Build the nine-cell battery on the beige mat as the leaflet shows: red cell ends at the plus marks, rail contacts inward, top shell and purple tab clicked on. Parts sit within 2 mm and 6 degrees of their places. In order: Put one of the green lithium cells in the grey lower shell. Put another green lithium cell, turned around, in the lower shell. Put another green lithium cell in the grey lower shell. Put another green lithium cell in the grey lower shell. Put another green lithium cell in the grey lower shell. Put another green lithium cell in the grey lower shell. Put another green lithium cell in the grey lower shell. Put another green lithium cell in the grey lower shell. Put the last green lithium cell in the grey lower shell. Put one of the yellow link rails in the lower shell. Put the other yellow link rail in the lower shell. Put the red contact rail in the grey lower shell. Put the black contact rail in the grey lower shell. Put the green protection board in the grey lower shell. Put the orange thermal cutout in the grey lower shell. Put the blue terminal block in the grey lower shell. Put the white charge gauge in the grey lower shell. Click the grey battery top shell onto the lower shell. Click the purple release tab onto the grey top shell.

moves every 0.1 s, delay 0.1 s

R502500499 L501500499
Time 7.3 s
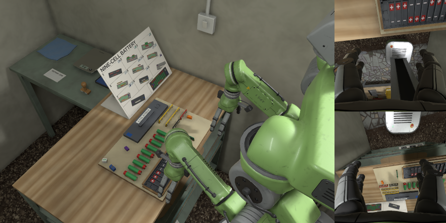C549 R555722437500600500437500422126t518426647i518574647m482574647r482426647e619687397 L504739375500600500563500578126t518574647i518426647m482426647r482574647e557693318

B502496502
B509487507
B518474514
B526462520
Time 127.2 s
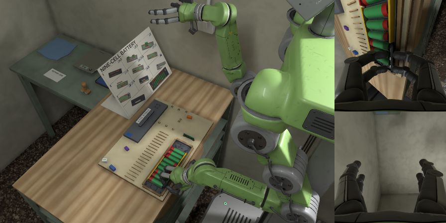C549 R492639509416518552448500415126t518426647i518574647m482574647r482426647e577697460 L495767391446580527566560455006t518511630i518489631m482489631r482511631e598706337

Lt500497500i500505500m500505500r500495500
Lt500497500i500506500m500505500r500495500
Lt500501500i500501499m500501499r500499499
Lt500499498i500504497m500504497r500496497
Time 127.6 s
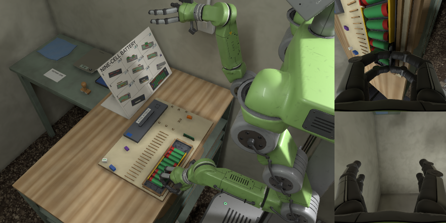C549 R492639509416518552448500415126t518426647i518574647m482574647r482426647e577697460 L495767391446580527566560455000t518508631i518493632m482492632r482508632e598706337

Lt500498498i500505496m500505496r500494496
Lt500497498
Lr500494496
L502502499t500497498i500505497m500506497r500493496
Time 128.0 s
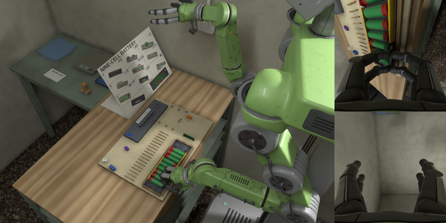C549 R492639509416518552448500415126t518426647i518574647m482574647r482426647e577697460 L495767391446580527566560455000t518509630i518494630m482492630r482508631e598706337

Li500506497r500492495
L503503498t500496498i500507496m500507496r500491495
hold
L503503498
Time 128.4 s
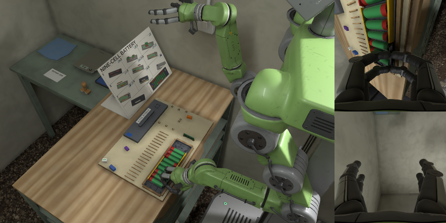C549 R492639509416518552448500415126t518426647i518574647m482574647r482426647e577697460 L495768391446580527566560455000t518508630i518493630m482493630r482508631e599706336

Lr500491494
hold
Lm500507496
L502501499
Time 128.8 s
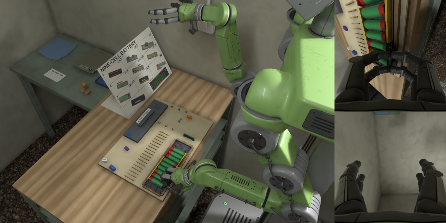C549 R492639510416518552448500415126t518426647i518574647m482574647r482426647e577697460 L496768391446580527566560455000t518508630i518493630m482493630r482508631e599706336

hold
hold
hold
L501500499
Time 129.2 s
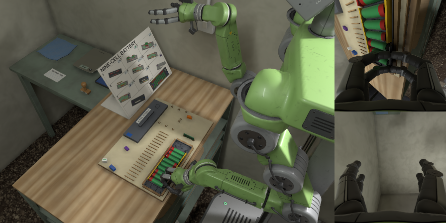C549 R492639509416518552448500415126t518426647i518574647m482574647r482426647e577697460 L496768391446580527566560455000t518508630i518493630m482493630r482508631e599706336

L501499499499500498500
L501497500497500494500
L500497500495500490500
L499497500493499485500
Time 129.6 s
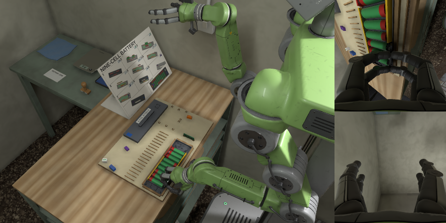C549 R492639509416518552448500415126t518426647i518574647m482574647r482426647e577697460 L496767391453585524570553453000t518508630i518493630m482493630r482508631e596708338

L498498501491499482500
L498499501490499481500
L498500501490499480500
L498499501491499481500
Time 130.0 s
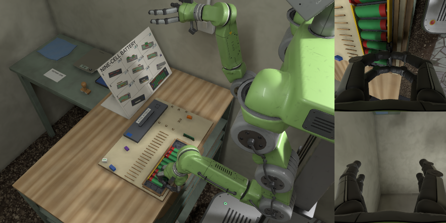C549 R492639510416518552448500415126t518426647i518574647m482574647r482426647e577697460 L496767391476596512582526448000t518508630i518493631m482493630r482508631e581716346

L498499502491499483500
L498500502493499486500
L499500501495499489500
L500501500497499493500
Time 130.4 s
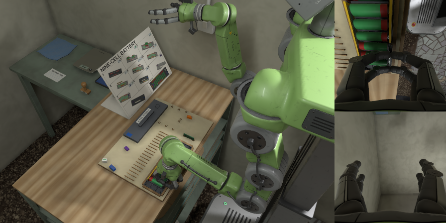C549 R492639509416518552448500415126t518426647i518574647m482574647r482426647e577697459 L495766391496600502585504448000t518507629i518495629m482492630r482508630e567719353

L500501500498499496500i500506496r500492495
L501501500t500496498i500507496m500508496r500493496
hold
Lr500492497
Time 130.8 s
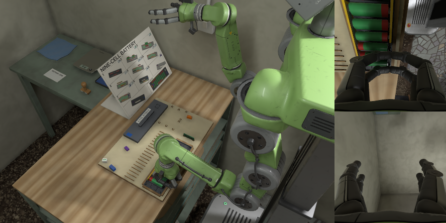C549 R492639509416518552448500415126t518426647i518574647m482574647r482426647e577697459 L495766391500600500586500449000t518507629i518495629m482494629r482506629e565719355

hold
hold
L501501500499501501500t500499499i500503498m500504498r500496498
L501501501497501502500t500501500i500500499m500501499r500500499
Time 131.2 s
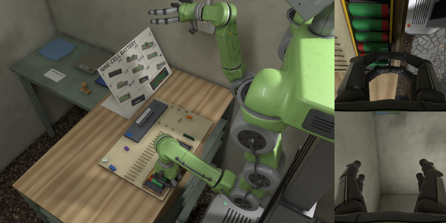C549 R492639509416518552448500415126t518426647i518574647m482574647r482426647e577697459 L495766392499600500586500448000t518507629i518495629m482494630r482505630e564719355

L501501501496501502500t500506501i500493501m500495500r500506500
L501501502496501502500t500508501i500489501m500491500r500510500
L501502501497501502500m500491501
L501503501m500494501
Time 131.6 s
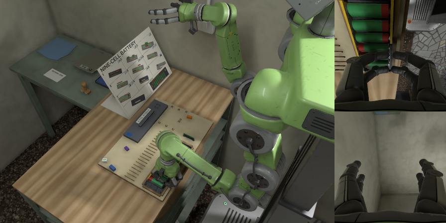C549 R492639509416518552448500415126t518426647i518574647m482574647r482426647e577697459 L495767392496600494585500447012t518515631i518487630m482487630r482513630e564719354

L501504500499500501500
L501505499
L502504499t500499500i500501500m500501500r500499500
L502503499t500499500i500501500r500499500
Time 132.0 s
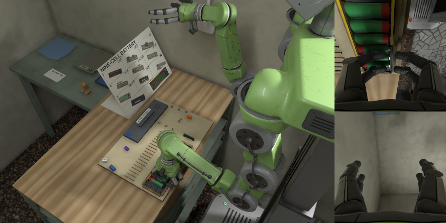C549 R492639509416518552448500415126t518426647i518574647m482574647r482426647e577697459 L495768392496600493585500447015t518516631i518484630m482485631r482516630e564719354

hold
hold
Lt500497500i500502500m500503500r500498500
Lt500495500i500505500m500505500r500496500
Lm500505500r500496500
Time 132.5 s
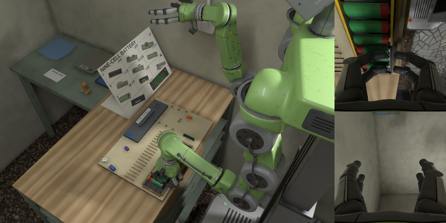C549 R492639509416518552448500415126t518426647i518574647m482574647r482426647e577697459 L495768392496600493585500447010t518512631i518487630m482487631r482513630e564719354

Lt500496500i500505500m500505500r500495500
Lt500497500i500505500m500505500r500495500
Lt500497500i500505500m500505500r500495500
Lt500496500i500505500m500504500r500495500
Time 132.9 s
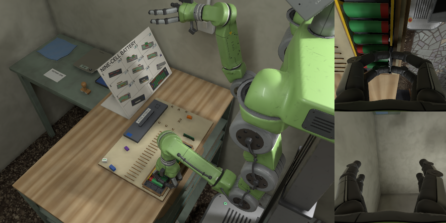C549 R492639509416518552448500415126t518426647i518574647m482574647r482426647e577697459 L495768392496600493585500447000t518508631i518493630m482493631r482508630e564719354

Lt500496500m500501500r500500501
Lt500499498i500503498m500504497r500497498
Lt500497497i500506496m500507495r500494496
Lt500496496i500509494m500509494r500492494
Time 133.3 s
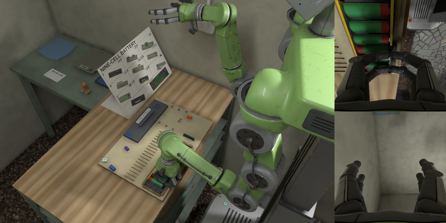C549 R492639509416518552448500415126t518426647i518574647m482574647r482426647e577697459 L495768392496600493585500447000t518508631i518493631m482493631r482508631e564719354

Li500508495
hold
hold
L501502500
L502502500r500492495
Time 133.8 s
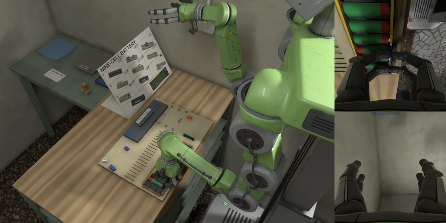C549 R492639509416518552448500415126t518426647i518574647m482574647r482426647e577697459 L495768392496600493585500447000t518508631i518493631m482493631r482508631e564719354

L502502501
L502502501
L502502500501500499500
hold
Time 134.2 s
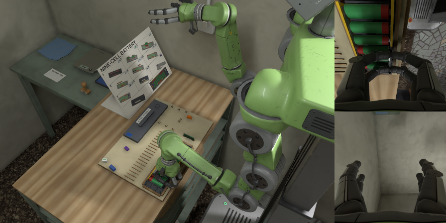C549 R492639509416518552448500415126t518426647i518574647m482574647r482426647e577697459 L495768393496600494585500447000t518508631i518493630m482493631r482508631e564719354

L502502500502500499500
L502502500503500498500
L501502499
L501502499502500499500
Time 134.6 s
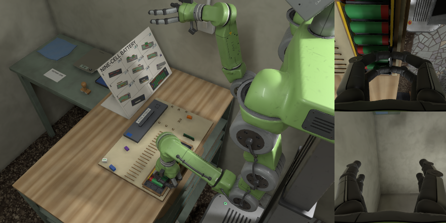C549 R492639509416518552448500415126t518426647i518574647m482574647r482426647e577697459 L495768393498600497585500447000t518508631i518493630m482493631r482508631e564719354

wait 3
Lt500496498i500506497m500507496r500494497
Lt500499499i500502499m500502499r500498499
L502502500t500501500i500499500m500499500r500501500
Lt500502500
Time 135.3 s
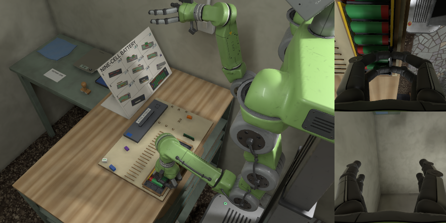C549 R492639509416518552448500415126t518426647i518574647m482574647r482426647e577697459 L495769393498600498585500447000t518508631i518493630m482493631r482508631e564719354

Lt500502500i500497500m500497500r500502500
Lt500503500i500496501m500497500r500503500
Lt500506500i500492501m500493500r500506500
Lt500505500i500491501m500493500
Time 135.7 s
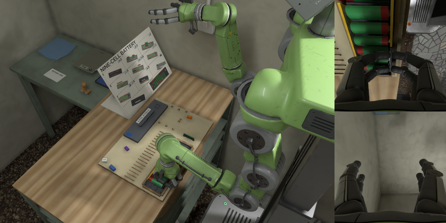C549 R492639509416518552448500415126t518426647i518574647m482574647r482426647e577697459 L495769393498600498585500447003t518511631i518492629m482491631r482511631e564719354

Lt500503500i500491501
Li500492501
Li500494502m500499500
hold
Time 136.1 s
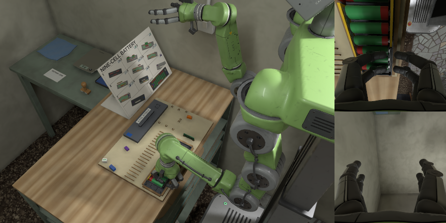C549 R492639509416518552448500415126t518426647i518574647m482574647r482426647e577697459 L495769393498600498585500447016t518515631i518483630m482485631r482515631e564719354

hold
Li500498502
Li500499502
L501501499i500500502
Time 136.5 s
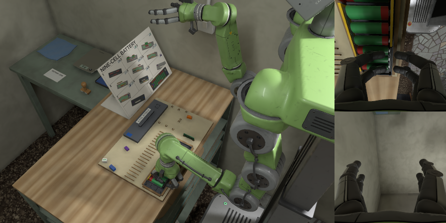C549 R492639509416518552448500415126t518426647i518574647m482574647r482426647e577697459 L495769393498600498585501447017t518515631i518482630m482485631r482515631e564719354

L501499499
L501496500500501500500i500501502
L502493503500503500500
L504491507500505500500i500502499
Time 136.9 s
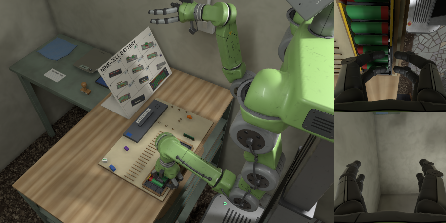C549 R492639509416518552448500415126t518426647i518574647m482574647r482426647e577697459 L495767393498600498584500446017t518515631i518483632m482485631r482515631e564719354

L509491516500512499500i500502499
L514493526500521499500
L518494537500529499500i500501499
L521494545500535499500
